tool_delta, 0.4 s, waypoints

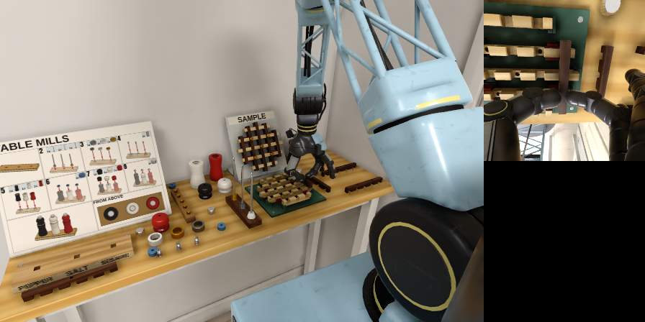R 215 490 852, 7 100 5, 90 -9 43, 4, tips 0 -16 158, 30 95 176, 0 12 161, -30 95 176. Base. Camera 547, 0 44 90, 100 1 0

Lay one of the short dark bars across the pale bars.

R500501507498500500496t500509494i500500500m500486492r500501500 B500500500
